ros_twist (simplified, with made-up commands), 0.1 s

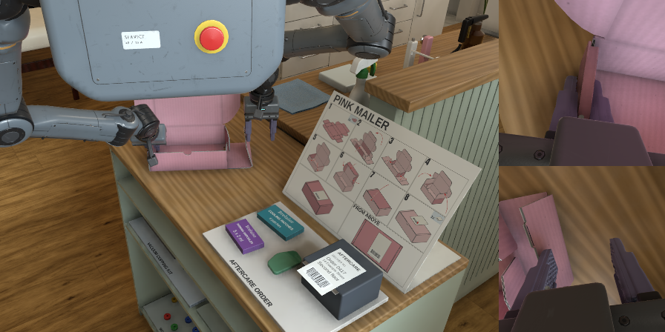R 469 -231 69, 11 -1 -99, -8 -100 0, 59. L 524 82 28, 65 -5 -76, -8 -100 0, 13. Base. Camera -750 -5 801, 82 -13 -56, -15 -99 1

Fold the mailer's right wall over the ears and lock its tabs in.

right_twist: {linear: {x: 0.000, y: 0.004, z: -0.003}, angular: {x: 0.00, y: 0.00, z: 0.00}}
right_gripper: {position: 0.060}
left_twist: {linear: {x: 0.000, y: 0.000, z: 0.000}, angular: {x: 0.00, y: 0.00, z: 0.00}}
left_gripper: {position: 0.004}
cmd_vel: {linear: {x: 0.000, y: 0.000}, angular: {z: 0.00}}
